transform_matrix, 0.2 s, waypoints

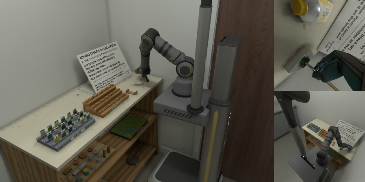R 492 -248 859, 6 -95 -31, 98 11 -14, 4, tips 12 30 105, 17 46 106, 3 48 104. Base. Camera -331 1160 1535, 47 -75 -46, -86 -52 -3
matrix: -0.171 0.983 0.062 0.492 0.299 0.112 -0.948 -0.248 -0.939 -0.144 -0.313 0.859; gripper: 0.004; thumb: 0.012 0.030 0.105; index: 0.017 0.046 0.106; middle: 0.003 0.048 0.104
base: 0.000 0.000 0.000

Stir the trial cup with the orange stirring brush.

matrix: -0.172 0.983 0.063 0.491 0.299 0.113 -0.947 -0.241 -0.939 -0.144 -0.314 0.859; gripper: 0.000; thumb: 0.013 0.039 0.103; index: 0.017 0.039 0.103; middle: 0.003 0.046 0.103
